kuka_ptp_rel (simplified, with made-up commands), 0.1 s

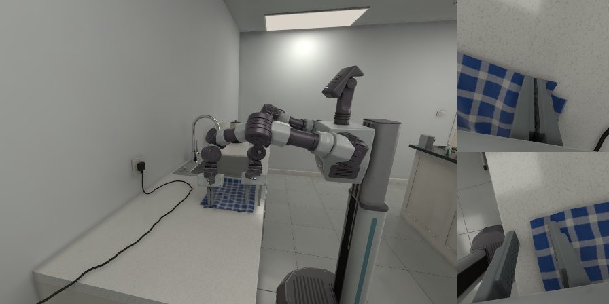R joints 111 -16 -112 86 -41 15 -72, 429 244 941, 0 37 -93, 100 3 1, 40. L joints 107 15 -130 63 -77 24 47, 611 260 926, -5 20 -98, 100 8 -3, 2. Torso joints 692. Camera 367 1038 1387, 20 -94 -26, -98 -21 1

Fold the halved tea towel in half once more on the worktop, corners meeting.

R: PTP_REL {A1 -0.62, A2 -0.81, A3 -0.44, A4 -0.79, A5 0.00, A6 -0.57, A7 0.12}
L: PTP_REL {A1 -0.32, A2 -0.73, A3 -0.56, A4 -1.70, A5 0.02, A6 0.72, A7 -0.88}
L: GRIP(0.0)
